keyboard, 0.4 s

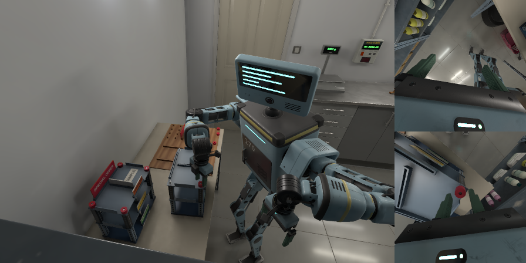R 14 752 665, 0 100 -1, 63 0 -78, 39. L 276 714 410, 0 100 0, -37 0 93, 110. Base. Camera 1032, 0 58 82, 100 0 0

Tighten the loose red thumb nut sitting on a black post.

R> a1 f7 q30
